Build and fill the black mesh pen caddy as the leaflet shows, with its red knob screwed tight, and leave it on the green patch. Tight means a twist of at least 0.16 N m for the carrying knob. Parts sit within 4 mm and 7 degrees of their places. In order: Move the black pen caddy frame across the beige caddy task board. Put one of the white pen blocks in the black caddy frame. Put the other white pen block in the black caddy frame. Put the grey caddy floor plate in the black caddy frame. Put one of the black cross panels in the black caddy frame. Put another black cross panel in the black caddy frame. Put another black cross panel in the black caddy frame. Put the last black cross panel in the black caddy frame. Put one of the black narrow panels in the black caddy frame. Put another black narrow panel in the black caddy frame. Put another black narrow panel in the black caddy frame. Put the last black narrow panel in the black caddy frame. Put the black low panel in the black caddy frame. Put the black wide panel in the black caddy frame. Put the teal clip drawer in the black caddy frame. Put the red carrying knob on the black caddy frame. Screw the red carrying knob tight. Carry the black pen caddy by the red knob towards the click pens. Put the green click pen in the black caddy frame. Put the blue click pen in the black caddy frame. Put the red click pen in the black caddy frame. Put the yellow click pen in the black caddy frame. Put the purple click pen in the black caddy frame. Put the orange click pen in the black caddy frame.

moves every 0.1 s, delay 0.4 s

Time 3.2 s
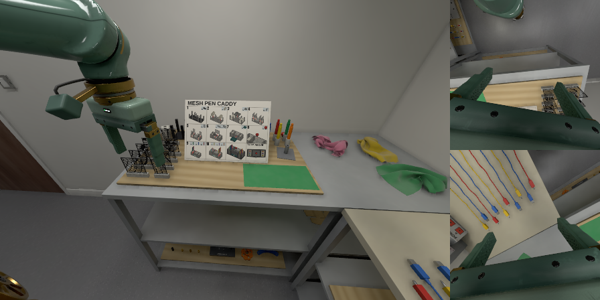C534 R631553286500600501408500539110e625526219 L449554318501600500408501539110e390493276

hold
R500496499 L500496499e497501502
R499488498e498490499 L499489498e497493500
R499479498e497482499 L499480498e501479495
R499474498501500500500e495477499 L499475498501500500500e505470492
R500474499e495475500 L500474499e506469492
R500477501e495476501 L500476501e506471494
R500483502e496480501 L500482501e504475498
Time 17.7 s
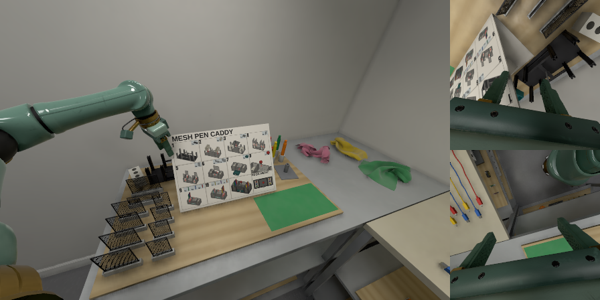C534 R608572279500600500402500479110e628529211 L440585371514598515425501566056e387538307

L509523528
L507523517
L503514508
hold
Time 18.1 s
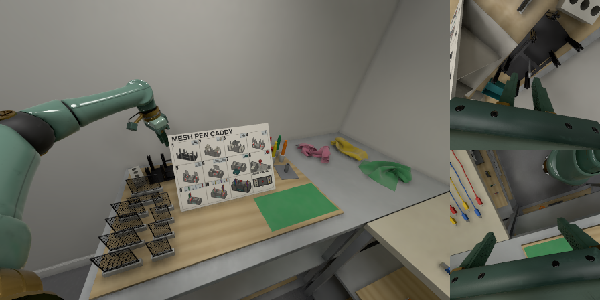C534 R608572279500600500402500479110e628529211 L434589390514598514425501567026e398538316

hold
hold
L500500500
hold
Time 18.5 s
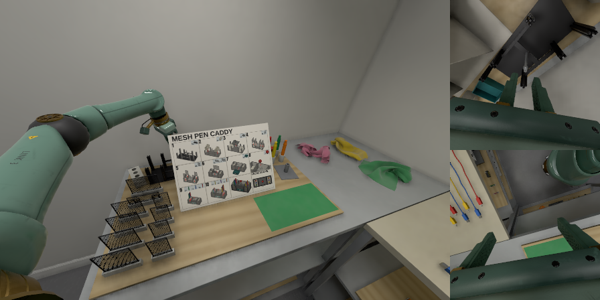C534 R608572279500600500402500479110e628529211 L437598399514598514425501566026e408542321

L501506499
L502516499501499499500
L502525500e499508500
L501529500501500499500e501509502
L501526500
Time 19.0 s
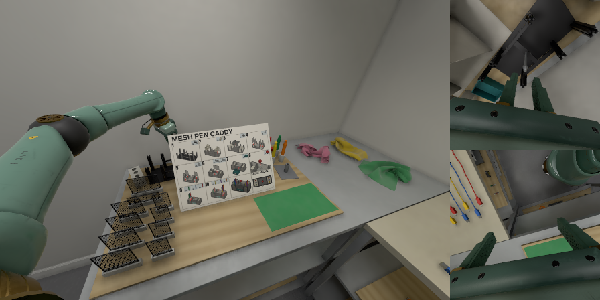C534 R608572279500600500402500479110e628529211 L437598399514598515425500566026e408542321

L500520500
L500512499
L500505499
hold
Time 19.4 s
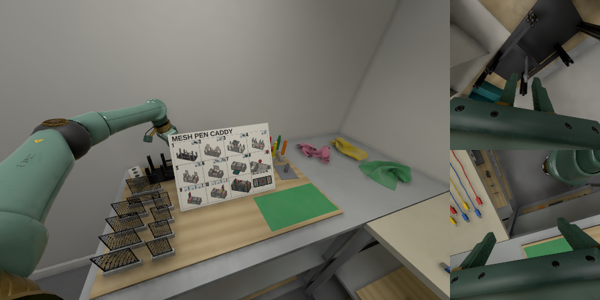C534 R608572279500600500402500479110e628529211 L438607399515598516425500566026e408545322

hold
L500499500500500500474
hold
hold
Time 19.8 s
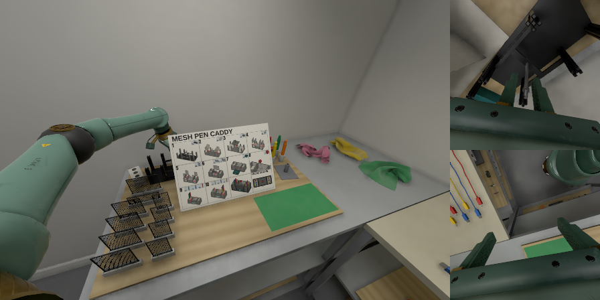C534 R608572279500600500402500479110e628529211 L438614399515598516425500566026e408548322

hold
hold
hold
L501482500
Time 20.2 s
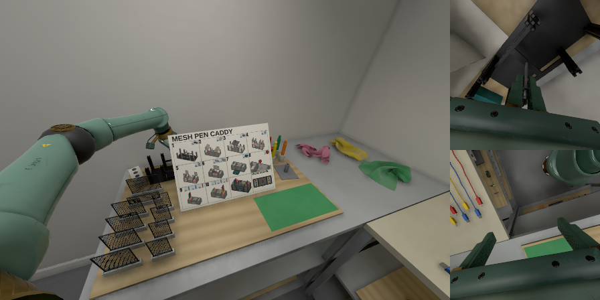C534 R608572279500600500402500479110e628529211 L438613399515598516425500566010e408548322

L502464501
L508448505
L513440508
L509438506
L501438500e507474500
L492440493e498472495
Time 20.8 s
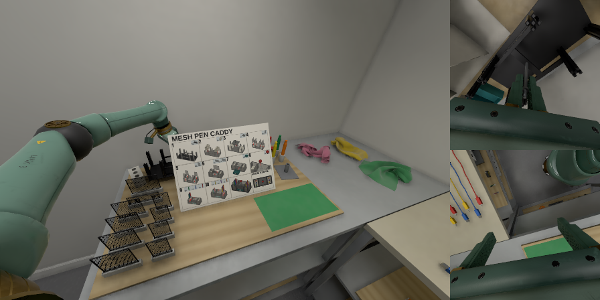C534 R608572279500600500402500479110e628529211 L438605399515598516425501566010e408546321

L488439490e498473494
L487440489e500473494
L488440489
L489441487
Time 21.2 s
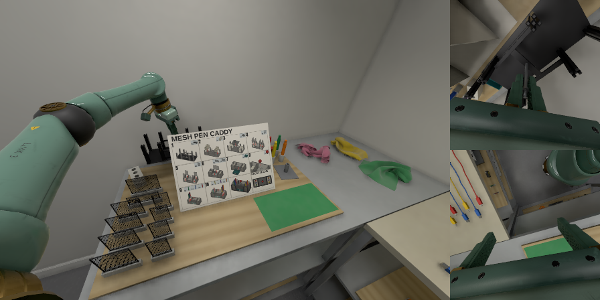C534 R608572279500600500402500479110e628529211 L441581401515598516425501566010e413537323

L492441483
L497446474500499500500
L503452465
L511463457
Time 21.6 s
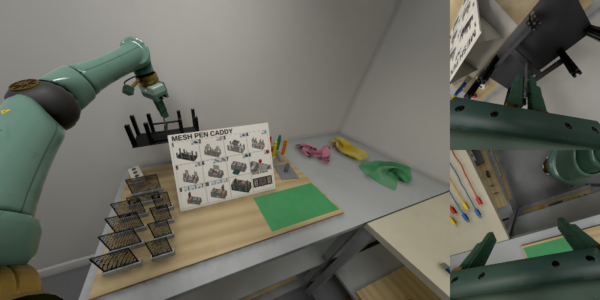C534 R608572279500600500402500479110e628529211 L435558397515598516425501566010e412526320

L518473452
L526486450
L532496451499501499500
L535503452
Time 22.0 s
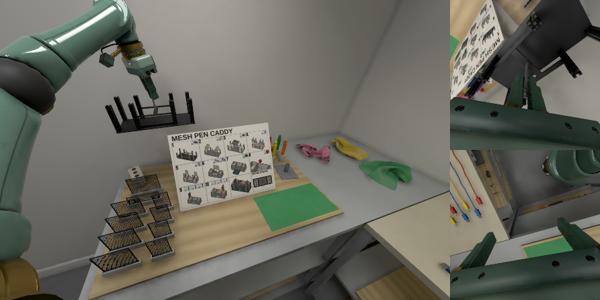C534 R608572279500600500402500479110e628529211 L436536384514597517424500565010e406515313

L535505453
L534507452499503500500
L530509452499506500500
L519513458499512500500e489504493
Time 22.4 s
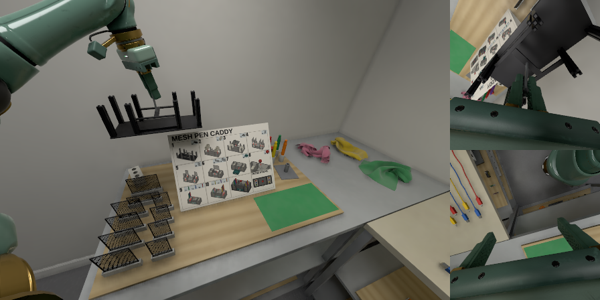C534 R608572279500600500402500479110e628529211 L448535364515597517424500566010e397515307

L507515466499517499500e486511494
L498516474499520499500e484515494
L494516478500520500500
L493515479500520501500
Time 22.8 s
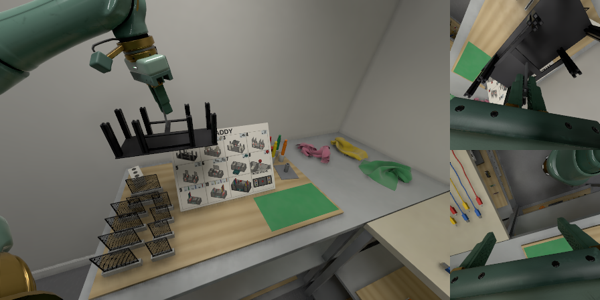C534 R608572279500600500402500479110e628529211 L459539347515598516428500570010e394515305

L493515479500520500500
L493515480499520500500
L492515480499520500500
L492515480500520501500
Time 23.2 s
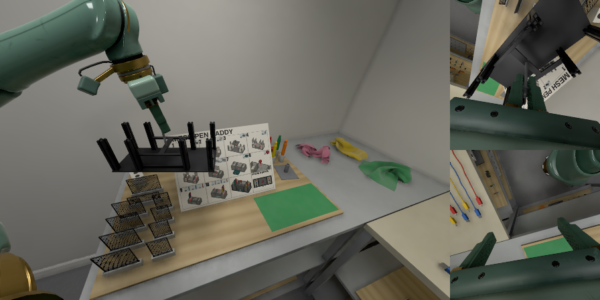C534 R609572279500600500402500479110e628529211 L458548336519598510454500589010e387523302

L493515480500519501500
L493515480500519500500
L493514481499519500500
L492515481499520500500
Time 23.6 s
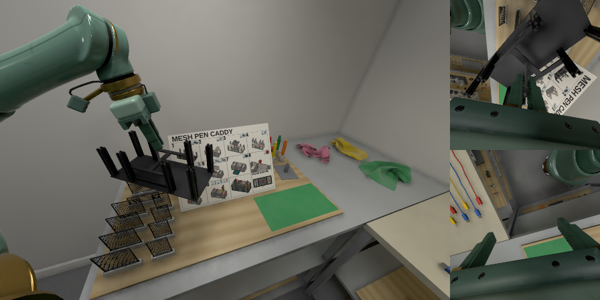C534 R609572279500600500402500479110e628529211 L455556328522598504482500598010e382530299

L492515480500520501500
L492515480500519500500
L492514481500519500500
L493512482500520500500
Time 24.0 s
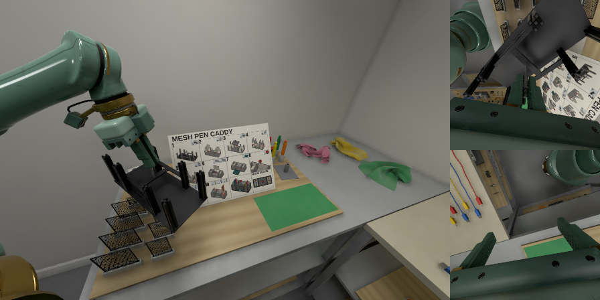C534 R609572279500600500402500479110e628529211 L452563321522598498507500600010e378534296

L496510484500520501500
L502503489500519501500
L508495494500519501500
L514489499500519500500
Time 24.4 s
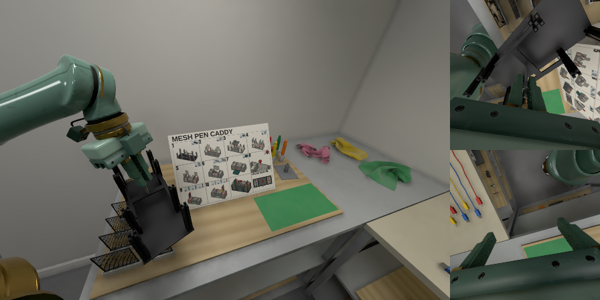C534 R609572279500600500402500479110e628529211 L449570313520598492536500593010e375540292

L517488501500519500500
L517491502500519500500e515485518
L516495501500519500500e515486516
L515498501500519500500e515488515
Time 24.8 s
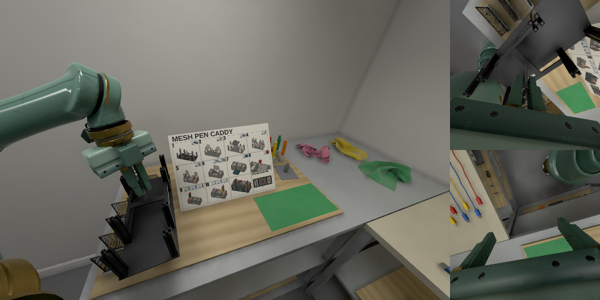C534 R609572279500600500402500479110e628529211 L451571310516598486564500577010e377538294

L515500501501520500500
L515502501501520500500
L515501501500519500500
L514501501500519500500
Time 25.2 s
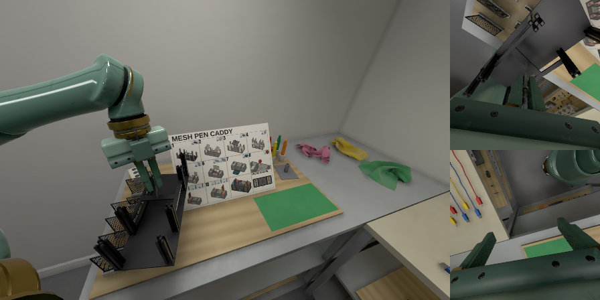C534 R608572279500600500402500479110e628529211 L458569310511598482583501555010e384532302

L514501501500519500500
L514501501501519500500
L515501501501519500500
L515501501500520500500
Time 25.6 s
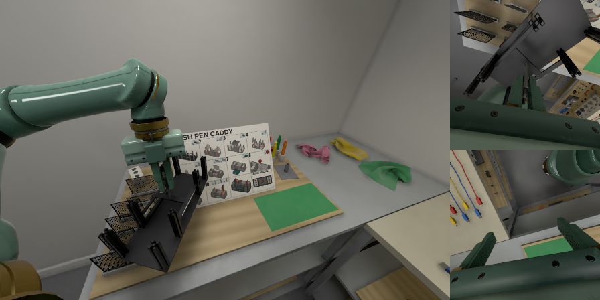C534 R608572279500600500402500479110e628529211 L464571311506598480595501532010e389530307

L515501501500519500500
L518502504500519499500
L522504507500519500500
L530507513500520500500
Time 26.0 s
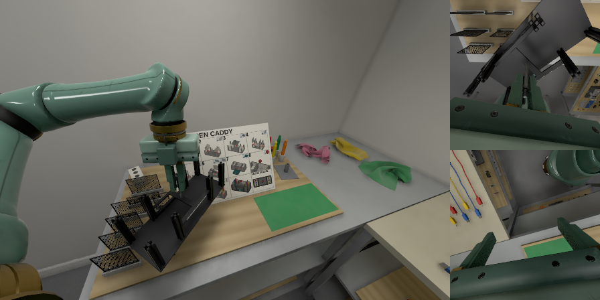C534 R608572279500600500402500479110e628529211 L470573311500598479600501504010e398529313

L537511519501520500500
L539515521501519499500
L537518519501519499500e542514513
L530523513501519499500e534516509
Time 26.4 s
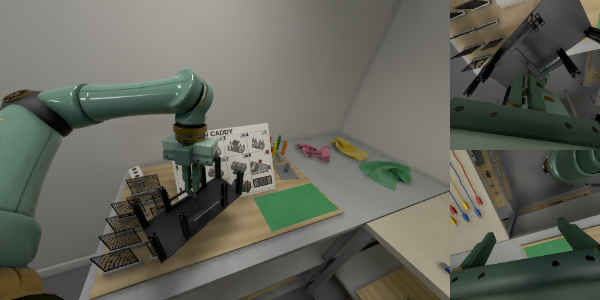C534 R608572279500600500402500479110e628529211 L481576315493598479596500471010e412530322

L522528507501519500500
L508536499501515500500
L497543493501510499500
L491541491500505499500
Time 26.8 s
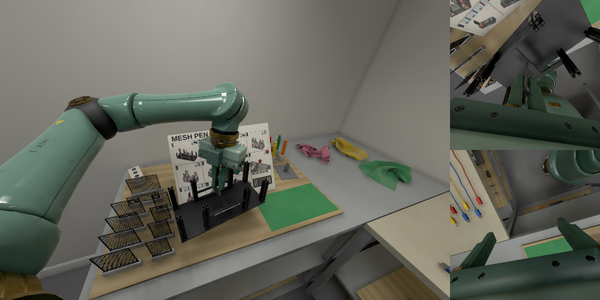C534 R608572279500600500402500479110e628529211 L494583322489598482585500448010e426534326

L490532492
L494516495
hold
hold
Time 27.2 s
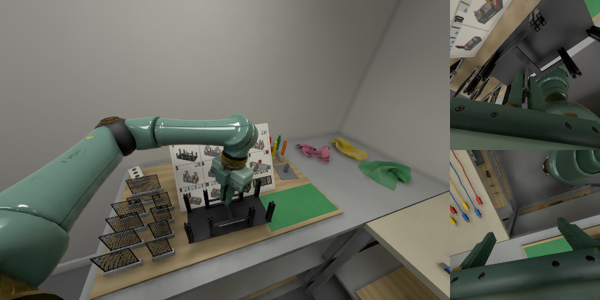C534 R608573279500600500402500479110e628529211 L497601321486598485574500432010e433546328

hold
hold
hold
L499497499
hold
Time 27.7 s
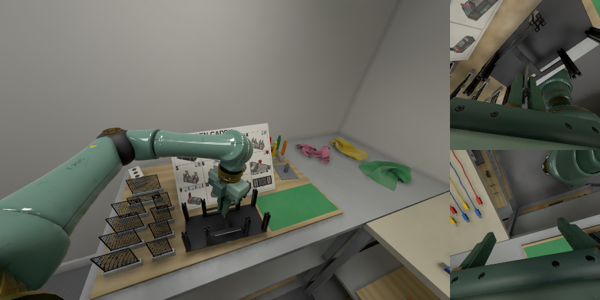C534 R609573279500600500402500479110e628529211 L495608320486598484573500432010e430553328

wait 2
L498501496500497500500
L495505494500494501500
L495508495
L497507498500498500500
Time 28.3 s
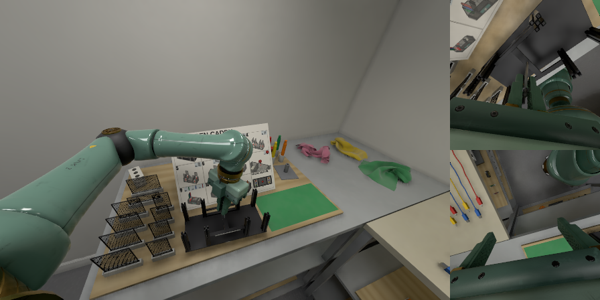C534 R609573279500600500402500479110e628529211 L495608320486598484573500432010e430553328

L499506499
L500505499
L500503499
hold
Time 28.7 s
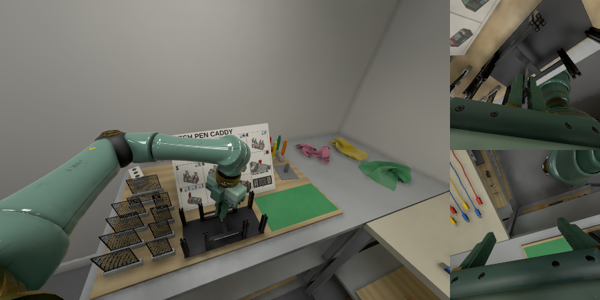C534 R609573279500600500402500479110e628529211 L494611318486598484577501436010e429555328

hold
L500503498500500501510
hold
hold
L500500500500500500500
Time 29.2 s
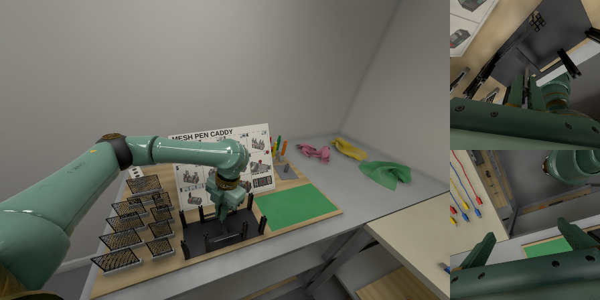C534 R609573279500600500402500479110e628529211 L494613319486598483578500437010e429557327

hold
hold
hold
L499483499
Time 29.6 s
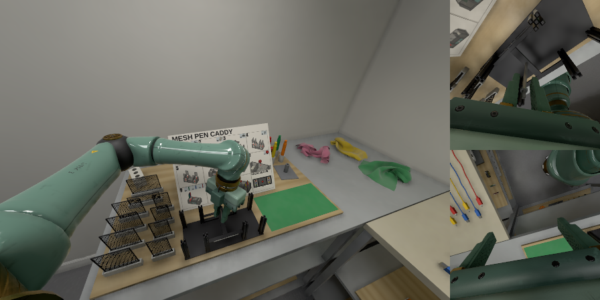C534 R608573279500600500402500479110e628529211 L494614318486598483578501437020e429557327

L499467500
L495456501500498500500
L489457503500496500500
L473473508501490499500
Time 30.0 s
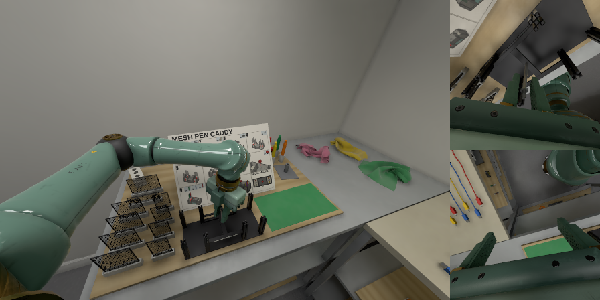C534 R608573279500600500402500479110e628529211 L494614318486598483578500437020e429556328

L457492514502485499540
L448503516503483499540
L447505517503482499532
L448504517502481500500
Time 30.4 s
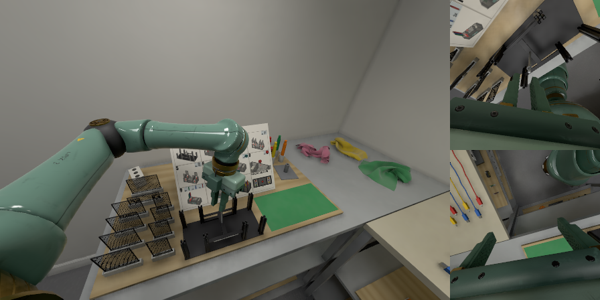C534 R608573279500600500402500479110e628529211 L491598319487598483579500439020e426546328

L448504517502482500500
L447504517503482500500
L447504517503482499500
L448504518503482499500
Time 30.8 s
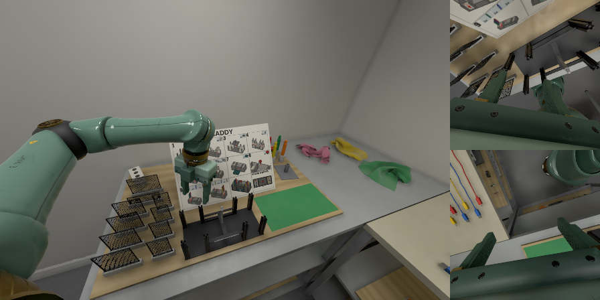C534 R609573279500600500402500479110e628529211 L472597326493599485591501459063e405545320

L450505521503482500500
L453506526503482501500
L456507531503482501500
L459508536503482501500
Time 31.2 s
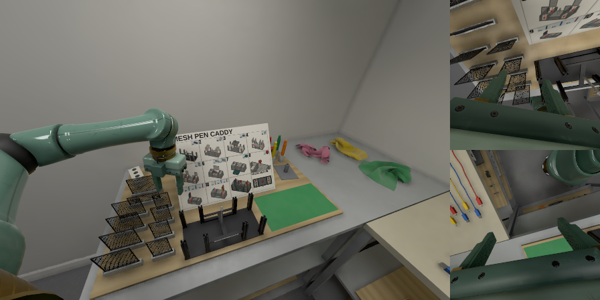C534 R609573279500600500402500479110e628529211 L450599333498599487599500485063e387547307

L461508540503482501500
L463508542504483501500
L464509542504483501500
L463510541504483502500
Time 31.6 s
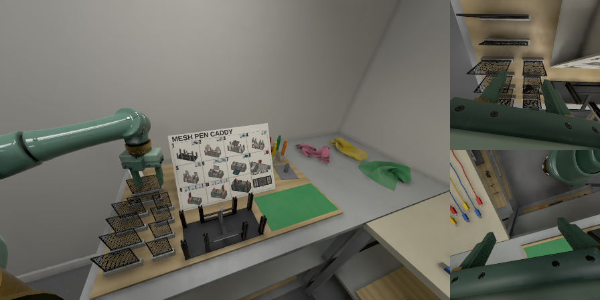C534 R609573279500600500402500479110e628529211 L428602346501600491599500515063e378548297

L463512539504483502500
L462517535504483502500
L462522529503484502500
L470524521503488502500
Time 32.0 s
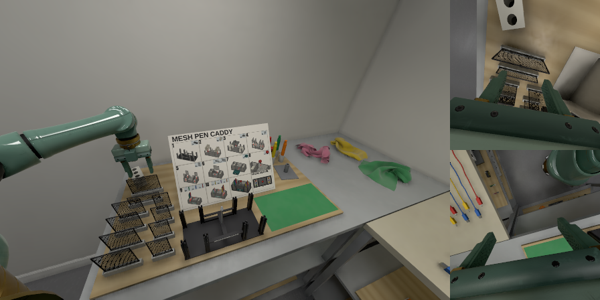C534 R609573279500600500402500479110e628529211 L412606363502600495592500539063e381549301

L481523513502492501500e509505509
L491514506
L498504503
L501500500501500501500
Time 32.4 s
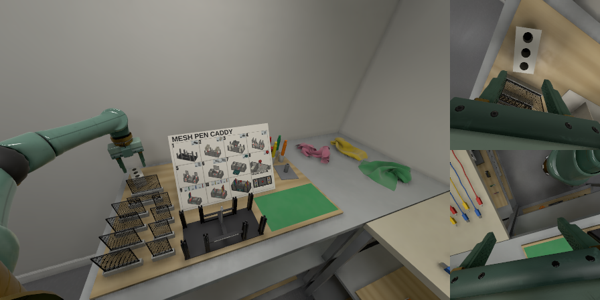C534 R609573279500600500402500479110e628529211 L398612375501600498581500558063e385551305

hold
hold
hold
hold
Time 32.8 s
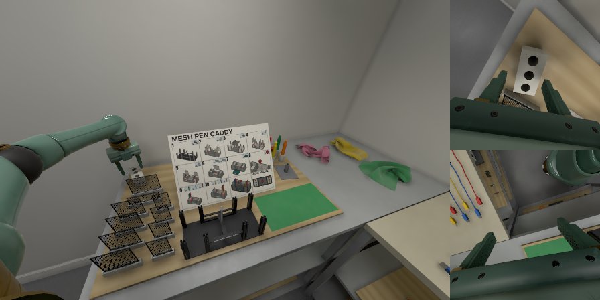C534 R608572279500600500402500479110e628529211 L392618379500600500577500564063e387552307

L500499501
L501500501
hold
hold
hold
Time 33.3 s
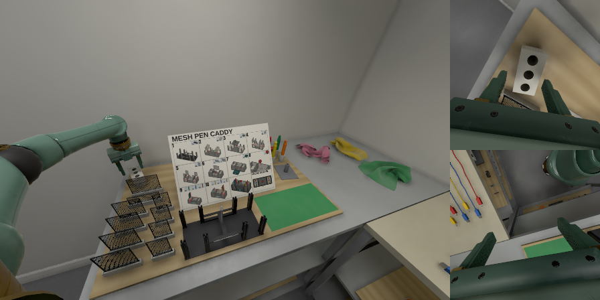C534 R608572279500600500402500479110e628529211 L392618379500600500577500564063e387552307

L501510502
L502521504500500499500
L502524504
L501518502
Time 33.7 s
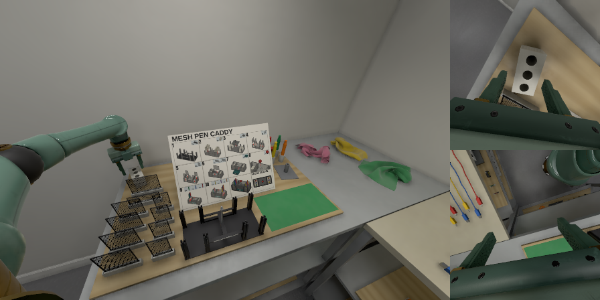C534 R608572279500600500402500479110e628529211 L393619379500600500577500564063e387553307

L500509500500500500500
hold
hold
L500499499500500500460
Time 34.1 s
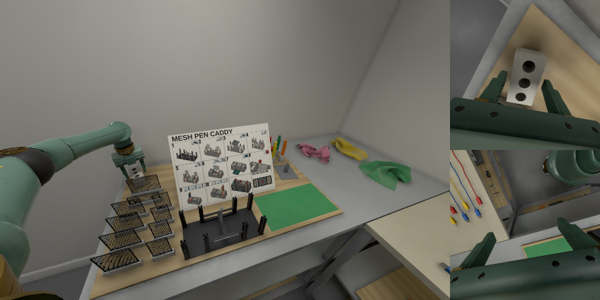C534 R608572279500600500402500479110e628529211 L394627381501600500577499564063e391556310

L500499499500500500460
L500500500500500500460
L500500500500500500490
L500500500500500500490
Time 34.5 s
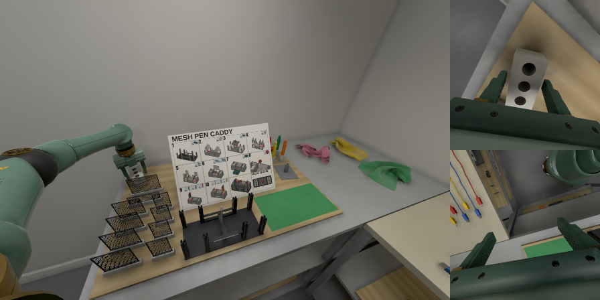C534 R608572279500600500402500479110e628529211 L393628381501600500577500564063e391556310

L500500499500500500490
hold
hold
hold
hold
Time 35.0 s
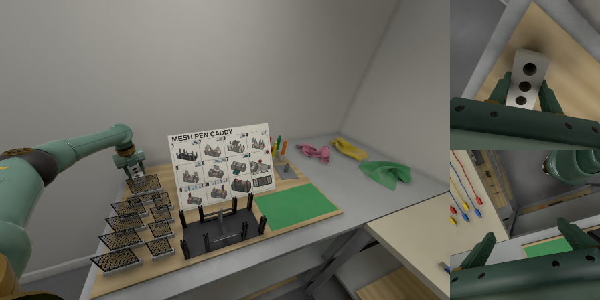C534 R608572279500600500402500479110e628529211 L393628381501600500577500564046e391556310

hold
L500484500
L501468499
L506457494500499500500
L512454489500497500500
L516453486500496500500
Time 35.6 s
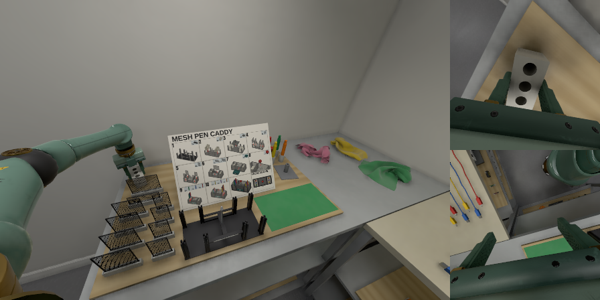C534 R608572279500600500402500479110e628529211 L394626380501600500577500564046e390556309

L520455484499496500500
L525461480499495499500
L530467476499493499500
L535479471499492500500
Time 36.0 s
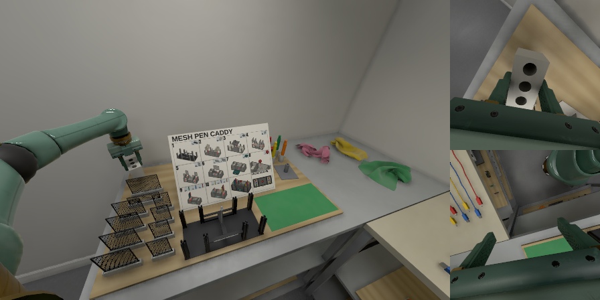C534 R608572279500600500402500479110e628529211 L397610378500600501575499566046e386551306

L539489468499491500500
L540495467499491499500
L541496467500491499500
L541496466500491499500
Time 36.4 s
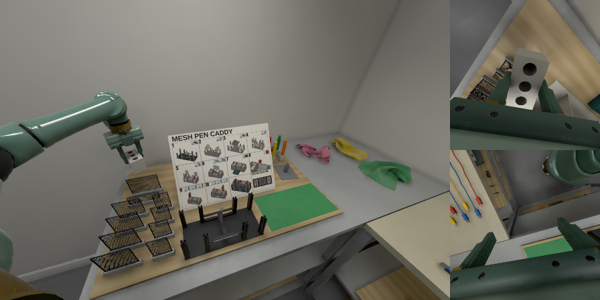C534 R608572279500600500402500479110e628529211 L408594369500600501570499572046e382546302

L541495466499491499500e501494503
L539495468499492499500
L536496471499492500500
L527498478499494500500
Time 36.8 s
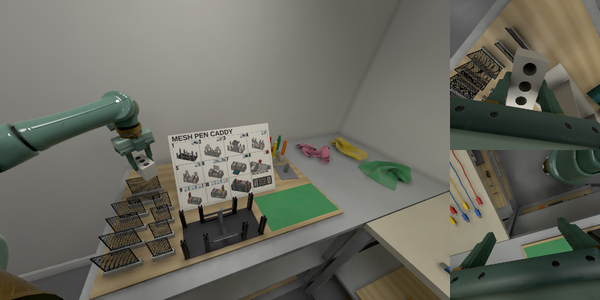C534 R608572279500600500402500479110e628529211 L424592355500600501560499580046e379546299

L517498486499496499500
L508499493
L503499497
hold
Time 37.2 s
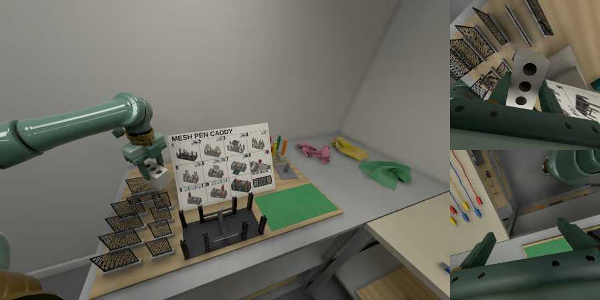C534 R608572279500600500402500479110e628529211 L439590343500600501550499587046e380544300

hold
hold
B500499503
B500496509
B499492516
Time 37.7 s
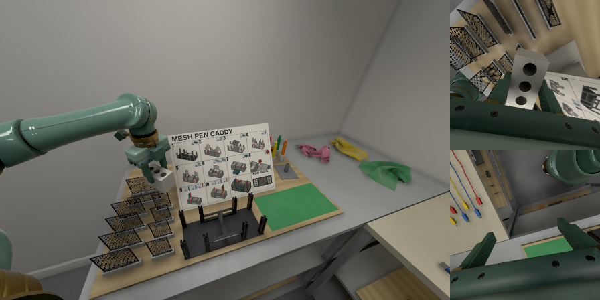C534 R608572279500600500402500479110e628529211 L443590340501600500548500588046e381543301

B499488523
B499485531
B499482537
B498478543
B498475549
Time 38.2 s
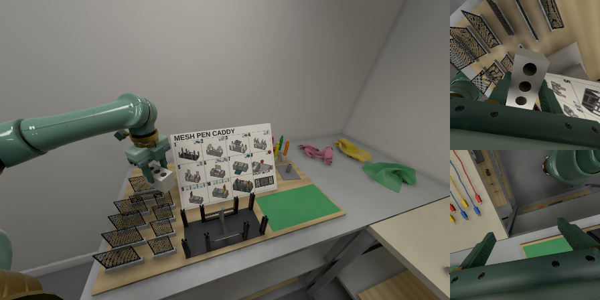C534 R608572279500600500402500479110e629529212 L443590340501600500548500588046e381543300

B499472555
B499470561
B499468566
B499465570
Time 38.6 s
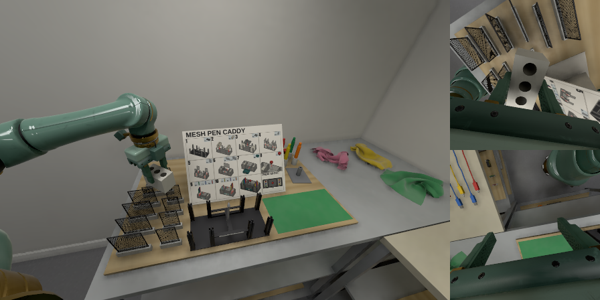C534 R609572279500600500402500479110e628529211 L443590340501600500548500588046e382543301

B498463574
B498461577
B499460580
B499458583
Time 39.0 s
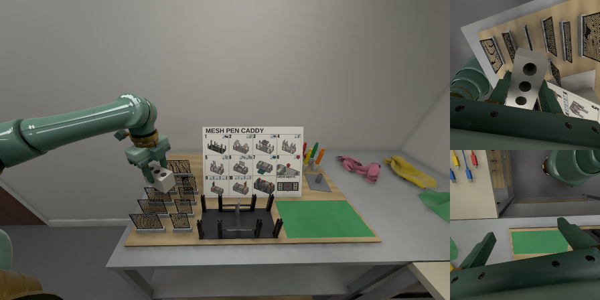C534 R608572279500600500402500479110e630529214 L443590340501600500548500588046e381543297

B499457585
B499457587
B499457588
B499456588
